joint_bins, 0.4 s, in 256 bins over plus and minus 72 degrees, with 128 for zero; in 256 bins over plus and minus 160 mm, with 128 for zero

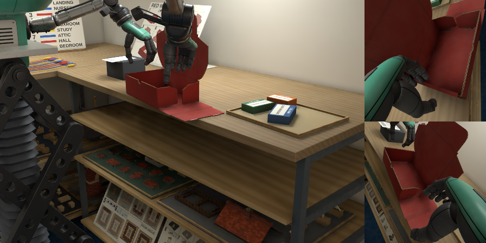R joints 4 88 -34 129 76 -19 5, 355 -200 957, 2 27 -96, 81 57 17, 73, tips 15 3 124, 21 91 125, 4 91 125, -12 91 121, -27 89 109. L joints 25 27 -26 99 50 -77 -26, 479 121 928, -3 4 -100, -58 81 5, 41, tips 15 -19 124, 21 -75 125, 4 -75 125, -13 -75 122, -27 -77 109. Torso joints 361. Base. Camera -379 -1084 1205, 62 71 -32, 75 -66 -1

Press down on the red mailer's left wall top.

128 128 128 128 128 128 128 194 128 128 128 128 128 128 128 128 128 128 128 128 128 128 128 125 128 127 123 128 134 122 109 128 128 128 128 128 128 128 128 128 128 128 128 128 128 128 128 128 128 128
